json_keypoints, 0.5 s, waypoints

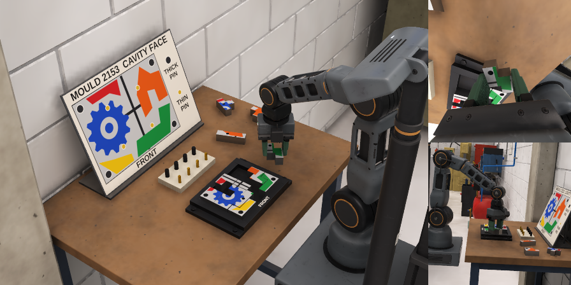R 361 -83 77, 0 -1 -100, -80 -60 0, 43. Base. Camera -335 1098 1165, 48 -63 -62, -80 -60 -2
{"arm": {"points": [360.7, -82.6, 197.3, 386.1, -64.3, 77.2, 335.6, -102.2, 77.4]}, "base": [0.0, 0.0, 0.000]}

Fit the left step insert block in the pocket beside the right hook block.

{"arm": {"points": [335.7, 33.0, 198.4, 361.6, 37.2, 78.5, 310.0, 30.5, 78.4]}, "base": [0.2, 0.0, 0.000]}
